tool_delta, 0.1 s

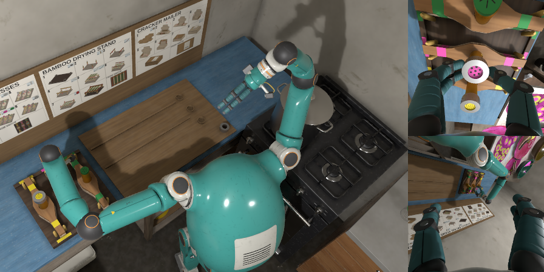R 210 964 777, -62 75 -25, -29 -51 -81, 126, tips 0 -75 146, 12 74 147, -12 74 147. L -380 1456 680, 0 100 2, 71 1 -71, 41, tips 0 30 145, 12 -28 146, -12 -29 146. Base. Camera 1600, 11 83 54, 99 -13 0

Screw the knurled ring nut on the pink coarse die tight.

R500500500i500500500m500500500 L500500499500500498503t500502500i500498500m500498500 B500500500
